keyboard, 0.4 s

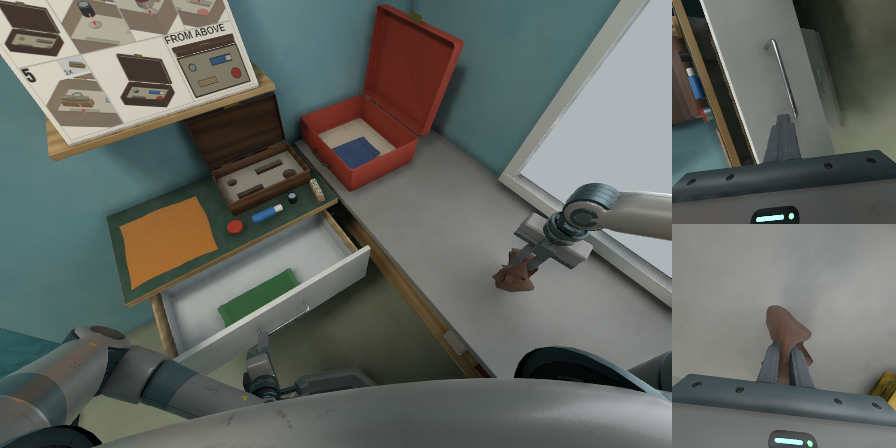R 476 661 319, 0 100 0, 70 0 -71, 14. L -207 825 181, -25 60 76, 18 80 -57, 0. Base. Head -8 55. Camera 938, 0 82 57, 100 0 0

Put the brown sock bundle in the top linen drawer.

R> a106 f1 w29 e2 x7
